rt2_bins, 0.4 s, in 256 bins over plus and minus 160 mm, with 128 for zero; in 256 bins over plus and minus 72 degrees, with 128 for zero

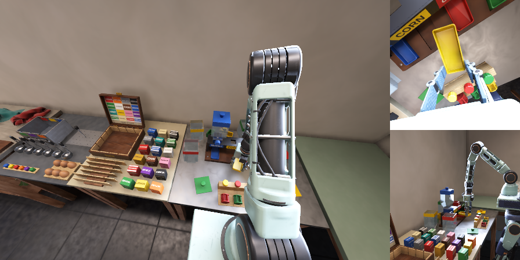R 406 -54 102, 0 -1 -100, -26 -97 1, 55. Base. Camera -2 147 831, 67 10 -74, 15 -99 0

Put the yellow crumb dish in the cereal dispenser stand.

0 154 146 123 128 127 152 163 128 128 128
